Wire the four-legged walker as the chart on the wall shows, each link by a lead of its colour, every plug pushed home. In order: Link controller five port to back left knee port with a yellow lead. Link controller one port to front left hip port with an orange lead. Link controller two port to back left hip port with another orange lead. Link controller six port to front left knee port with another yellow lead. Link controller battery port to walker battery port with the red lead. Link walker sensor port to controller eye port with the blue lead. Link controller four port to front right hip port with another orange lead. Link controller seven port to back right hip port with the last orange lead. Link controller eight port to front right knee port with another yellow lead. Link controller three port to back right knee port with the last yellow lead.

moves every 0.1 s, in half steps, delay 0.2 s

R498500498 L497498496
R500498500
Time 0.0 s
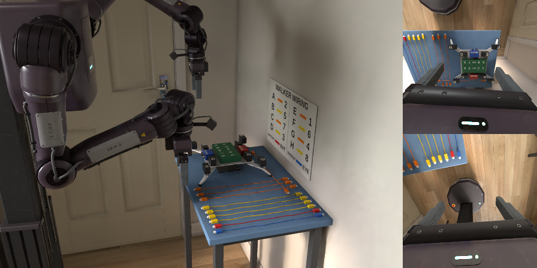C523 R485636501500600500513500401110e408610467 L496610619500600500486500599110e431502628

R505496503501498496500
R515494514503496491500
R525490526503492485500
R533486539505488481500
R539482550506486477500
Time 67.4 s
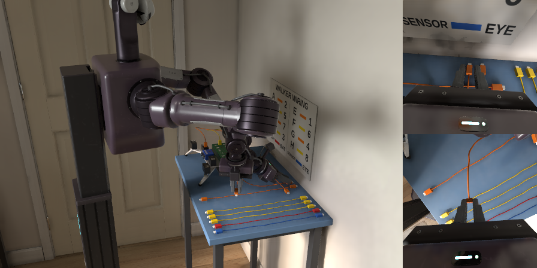C523 R530680550505597524598500479012e532579467 L586694591582555517521500402019e497602629

hold
hold
L498498500500502498481
hold
L496498501500500500500
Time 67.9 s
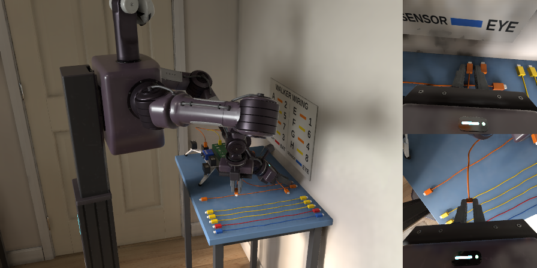C523 R530680550505597524598500479012e532579467 L586695591582554517521500402019e497603629

hold
hold
hold
L496496501
L494484499
L488468500
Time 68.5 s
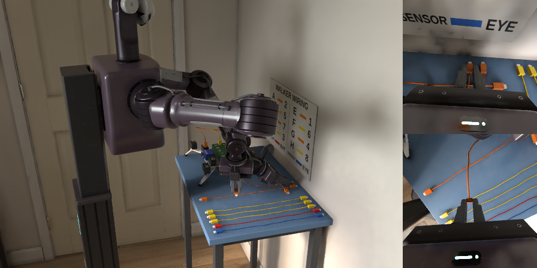C523 R530680550505597524598500479012e532579467 L586695591582554517520500402012e497603629

L478452504499498504500
L471440509497496509500
L463438523495490519500
L458444536493486528500
L455446544491484532500
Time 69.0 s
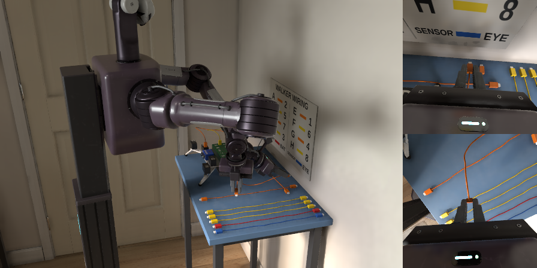C523 R530680550505597524598500479012e532579467 L581684592579558518522500403012e494596639

L455448546491484532500
L455450544489484532500e490476524
L455450544487484533500
L453448545487484533500
Re501500504 L453450545487484533500e493450516
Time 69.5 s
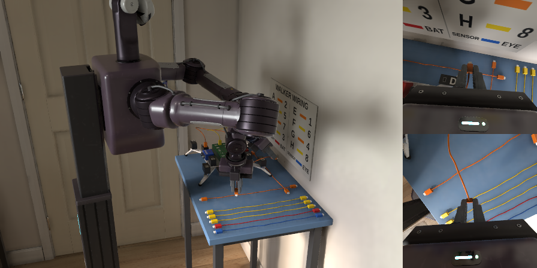C523 R530680550505597524598500479012e532579467 L570669604556580521536499407012e490591649

L455450544485484531500e494432511
L457450544483482531500e490434510
L461458543483478529500e489440506
R498496502500498500500 L464466539484476525500e490450502
R503480516504492499500 L470470536486474523500e491454497
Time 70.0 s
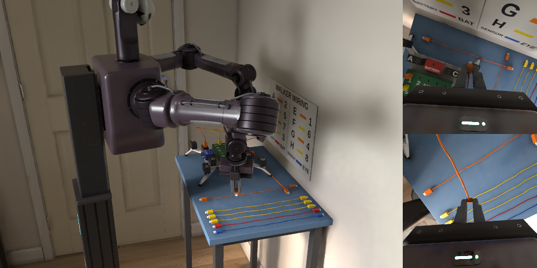C523 R530680550505597524598500479012e532579467 L559656616527595515550500414012e486575654

R509460531510486498500 L473474533485472521500e493460495
R515440548516482497500 L479478532485472517500e495468495
R517428562518476499500 L481482530486470515500e495472495
R517428574518476499500 L483486527486468513500e495474495
R515436583516478499500 L486490527486468511500e495478495
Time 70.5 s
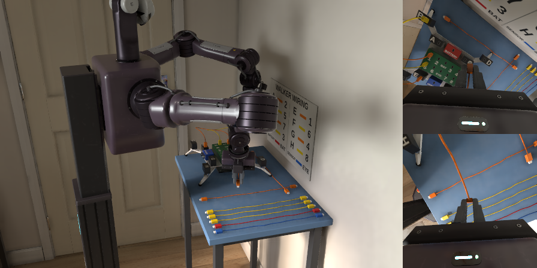C523 R533670558503594533600500491012e531575467 L552649625505600505571500430012e483564654

R508450590514482500500 L486492527486468511500e493482497
R501464597510488500500 L486492525485470509500e494486501
R496476602508492501500 L488490524485468507500e491492508
R492482605506492501500 L486492525485468507500e490496510
R492486603506494499500 L486492525483468505500e487504517
